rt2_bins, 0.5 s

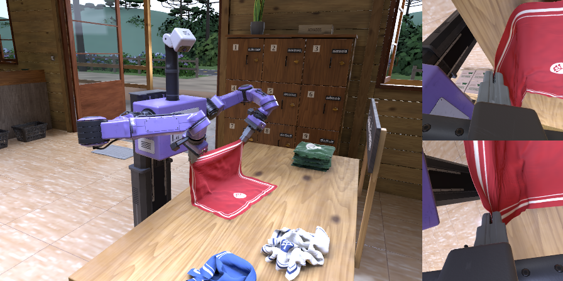R 311 -160 1002, -40 37 -84, 90 0 -43, 2. L 319 221 1002, -41 -37 -84, 88 -40 -25, 2. Base. Camera 1024 -1007 1414, -57 77 -29, 80 60 2

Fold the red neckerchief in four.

0 161 127 97 129 136 129 255 163 128 98 132 139 137 255 128 128 128
